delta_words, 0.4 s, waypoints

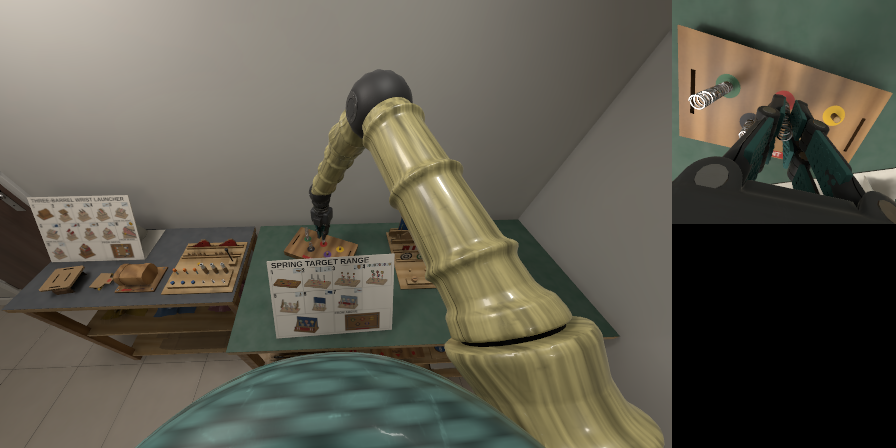R -59 754 687, 0 100 0, 92 0 -39, 10. Base. Camera 1665, 0 71 70, 100 0 0

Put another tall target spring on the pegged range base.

R down 9 close 10 B500500500
